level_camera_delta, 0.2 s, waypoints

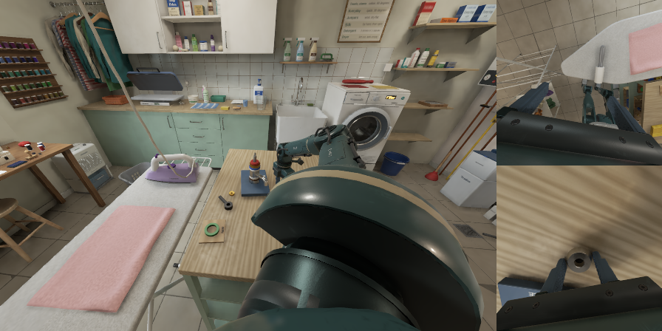R 169 552 654, 0 100 1, 45 0 -89, 50. L -515 138 -149, 0 100 0, 53 0 85, 110. Base. Head -58 33. Camera 566, 0 55 84, 100 0 0

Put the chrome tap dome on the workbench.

R500500500500500500508 B500500500
